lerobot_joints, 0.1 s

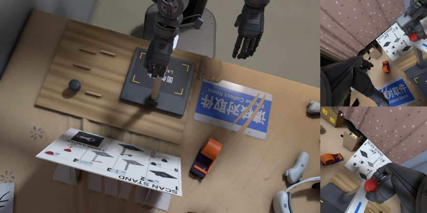R joints 108 29 -121 91 68 -58 83, 621 -139 331, -2 1 -100, 98 -19 -2, 31, tips 11 18 104, 18 61 105, 3 61 105, -11 55 102, -23 57 92. L joints 114 29 -112 108 69 -68 85, 543 61 398, 0 0 -100, -100 0 0, 81, tips 13 10 103, 18 -89 104, 3 -90 105, -11 -90 102, -24 -88 86. Torso joints 827. Base. Camera 1013 -186 1164, -31 6 -95, -8 99 9
{"right_j1.pos": 108.2, "right_j2.pos": 29.4, "right_j3.pos": -121.2, "right_j4.pos": 91.1, "right_j5.pos": 67.5, "right_j6.pos": -58.1, "right_j7.pos": 83.2, "right_grip.pos": 38, "right_thumb_x.pos": 10.8, "right_thumb_y.pos": 17.6, "right_thumb_z.pos": 104.1, "right_index_x.pos": 17.7, "right_index_y.pos": 61.0, "right_index_z.pos": 104.9, "right_middle_x.pos": 2.8, "right_middle_y.pos": 60.8, "right_middle_z.pos": 105.0, "right_ring_x.pos": -10.7, "right_ring_y.pos": 55.2, "right_ring_z.pos": 102.3, "right_little_x.pos": -23.0, "right_little_y.pos": 56.6, "right_little_z.pos": 91.7, "left_j1.pos": 114.0, "left_j2.pos": 29.4, "left_j3.pos": -111.5, "left_j4.pos": 108.2, "left_j5.pos": 69.1, "left_j6.pos": -68.0, "left_j7.pos": 85.2, "left_grip.pos": 100, "left_thumb_x.pos": 12.7, "left_thumb_y.pos": 10.3, "left_thumb_z.pos": 103.3, "left_index_x.pos": 17.7, "left_index_y.pos": -89.0, "left_index_z.pos": 104.3, "left_middle_x.pos": 3.3, "left_middle_y.pos": -89.5, "left_middle_z.pos": 105.2, "left_ring_x.pos": -10.5, "left_ring_y.pos": -90.1, "left_ring_z.pos": 102.1, "left_little_x.pos": -23.7, "left_little_y.pos": -87.9, "left_little_z.pos": 85.7, "t1.pos": 827.4, "forward.pos": 0.0, "left.pos": 0.0, "turn_left.pos": 0.0}

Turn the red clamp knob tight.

{"right_j1.pos": 108.4, "right_j2.pos": 18.0, "right_j3.pos": -123.9, "right_j4.pos": 81.7, "right_j5.pos": 75.2, "right_j6.pos": -75.5, "right_j7.pos": 109.5, "right_grip.pos": 20, "right_thumb_x.pos": 14.8, "right_thumb_y.pos": 40.4, "right_thumb_z.pos": 97.3, "right_index_x.pos": 17.1, "right_index_y.pos": 47.5, "right_index_z.pos": 101.3, "right_middle_x.pos": 3.3, "right_middle_y.pos": 52.2, "right_middle_z.pos": 102.3, "right_ring_x.pos": -10.7, "right_ring_y.pos": 55.1, "right_ring_z.pos": 102.3, "right_little_x.pos": -23.0, "right_little_y.pos": 56.4, "right_little_z.pos": 91.7, "left_j1.pos": 113.9, "left_j2.pos": 29.4, "left_j3.pos": -111.6, "left_j4.pos": 108.1, "left_j5.pos": 69.0, "left_j6.pos": -67.9, "left_j7.pos": 85.1, "left_grip.pos": 100, "left_thumb_x.pos": 12.7, "left_thumb_y.pos": 10.3, "left_thumb_z.pos": 103.3, "left_index_x.pos": 17.7, "left_index_y.pos": -89.0, "left_index_z.pos": 104.3, "left_middle_x.pos": 3.3, "left_middle_y.pos": -89.5, "left_middle_z.pos": 105.2, "left_ring_x.pos": -10.5, "left_ring_y.pos": -90.1, "left_ring_z.pos": 102.1, "left_little_x.pos": -23.7, "left_little_y.pos": -87.9, "left_little_z.pos": 85.7, "t1.pos": 827.5, "forward.pos": -0.1, "left.pos": -0.1, "turn_left.pos": 0.0}
